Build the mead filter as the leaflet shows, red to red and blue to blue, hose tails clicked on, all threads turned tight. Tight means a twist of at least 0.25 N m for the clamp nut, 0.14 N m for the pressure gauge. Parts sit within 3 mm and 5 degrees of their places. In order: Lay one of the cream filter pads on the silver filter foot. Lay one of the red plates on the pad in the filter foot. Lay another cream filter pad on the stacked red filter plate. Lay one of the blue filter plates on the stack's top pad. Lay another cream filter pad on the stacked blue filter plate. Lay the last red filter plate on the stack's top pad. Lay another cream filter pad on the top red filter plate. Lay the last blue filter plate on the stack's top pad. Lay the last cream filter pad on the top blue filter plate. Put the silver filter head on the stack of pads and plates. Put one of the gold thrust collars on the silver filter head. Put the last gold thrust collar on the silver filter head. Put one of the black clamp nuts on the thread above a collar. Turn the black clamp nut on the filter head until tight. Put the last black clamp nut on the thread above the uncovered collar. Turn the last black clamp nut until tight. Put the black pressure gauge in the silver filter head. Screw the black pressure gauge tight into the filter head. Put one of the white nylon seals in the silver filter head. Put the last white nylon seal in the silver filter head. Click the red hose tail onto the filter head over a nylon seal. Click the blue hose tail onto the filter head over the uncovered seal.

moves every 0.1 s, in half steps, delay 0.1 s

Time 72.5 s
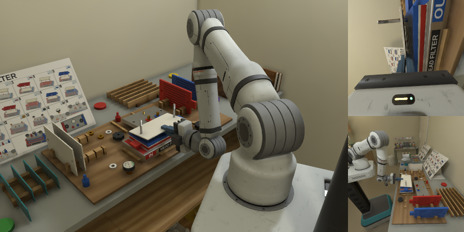C530 R492652493431515570510599489003e524555481

hold
hold
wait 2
R501498496
R507498492
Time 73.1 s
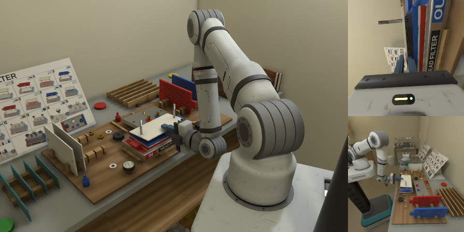C530 R492652493431515570510599489011e524555481

R517500483
R526498478501500498500
R530492483501500492500
R527486495503498482503
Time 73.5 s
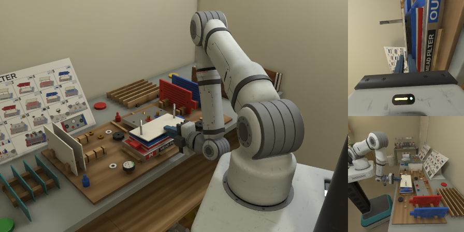C530 R495652490431515571511599489011e528557482

R524480509504498474500
R519476522504498467500
R518476526503498463500
R517476528502496462500
